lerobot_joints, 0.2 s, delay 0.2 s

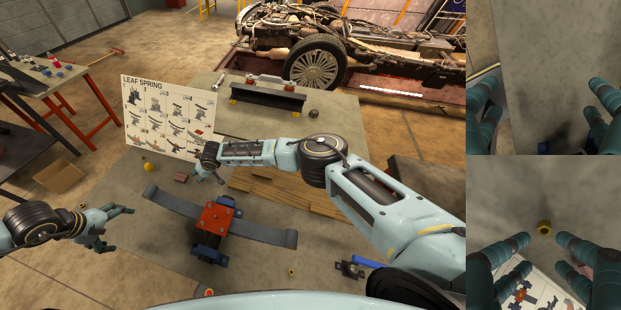R joints 72 2 -107 63 66 -47 -54, 539 75 34, 31 24 -92, -62 79 0, 25, tips 18 -21 131, 19 21 131, -19 21 131, -19 -21 131. L joints 37 101 -74 133 -112 41 16, 323 336 97, 22 -17 -96, 88 -39 27, 94, tips 18 55 131, 19 -55 131, -19 -55 131, -19 55 132. Torso joints 775. Base. Head -6 52. Camera 128 -5 665, 62 -6 -79, -10 -100 0
{"right_j1.pos": 71.8, "right_j2.pos": 1.9, "right_j3.pos": -107.4, "right_j4.pos": 62.6, "right_j5.pos": 66.3, "right_j6.pos": -46.5, "right_j7.pos": -54.4, "right_grip.pos": 23, "right_thumb_x.pos": 18.4, "right_thumb_y.pos": -20.8, "right_thumb_z.pos": 131.0, "right_index_x.pos": 18.6, "right_index_y.pos": 20.7, "right_index_z.pos": 131.3, "right_middle_x.pos": -18.6, "right_middle_y.pos": 20.9, "right_middle_z.pos": 130.9, "right_ring_x.pos": -18.6, "right_ring_y.pos": -20.7, "right_ring_z.pos": 131.2, "left_j1.pos": 36.6, "left_j2.pos": 100.6, "left_j3.pos": -74.3, "left_j4.pos": 132.6, "left_j5.pos": -111.6, "left_j6.pos": 41.1, "left_j7.pos": 15.5, "left_grip.pos": 84, "left_thumb_x.pos": 18.4, "left_thumb_y.pos": 55.1, "left_thumb_z.pos": 130.9, "left_index_x.pos": 18.6, "left_index_y.pos": -55.3, "left_index_z.pos": 131.2, "left_middle_x.pos": -18.6, "left_middle_y.pos": -55.5, "left_middle_z.pos": 131.4, "left_ring_x.pos": -18.6, "left_ring_y.pos": 55.2, "left_ring_z.pos": 131.6, "t1.pos": 775.0, "forward.pos": 0.0, "left.pos": 0.0, "turn_left.pos": 0.0, "pan.pos": -5.7, "tilt.pos": 51.6}

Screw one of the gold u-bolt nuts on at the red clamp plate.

{"right_j1.pos": 69.5, "right_j2.pos": -0.3, "right_j3.pos": -107.4, "right_j4.pos": 57.8, "right_j5.pos": 66.5, "right_j6.pos": -44.8, "right_j7.pos": -56.5, "right_grip.pos": 23, "right_thumb_x.pos": 18.5, "right_thumb_y.pos": -20.9, "right_thumb_z.pos": 130.7, "right_index_x.pos": 18.6, "right_index_y.pos": 21.5, "right_index_z.pos": 130.9, "right_middle_x.pos": -18.6, "right_middle_y.pos": 21.2, "right_middle_z.pos": 131.0, "right_ring_x.pos": -18.6, "right_ring_y.pos": -21.5, "right_ring_z.pos": 130.8, "left_j1.pos": 36.6, "left_j2.pos": 100.6, "left_j3.pos": -74.3, "left_j4.pos": 132.7, "left_j5.pos": -111.7, "left_j6.pos": 41.1, "left_j7.pos": 15.6, "left_grip.pos": 85, "left_thumb_x.pos": 18.3, "left_thumb_y.pos": 55.0, "left_thumb_z.pos": 130.9, "left_index_x.pos": 18.6, "left_index_y.pos": -55.6, "left_index_z.pos": 131.2, "left_middle_x.pos": -18.6, "left_middle_y.pos": -55.4, "left_middle_z.pos": 131.4, "left_ring_x.pos": -18.6, "left_ring_y.pos": 55.9, "left_ring_z.pos": 131.5, "t1.pos": 775.0, "forward.pos": 0.1, "left.pos": 0.0, "turn_left.pos": 0.0, "pan.pos": -5.8, "tilt.pos": 51.6}
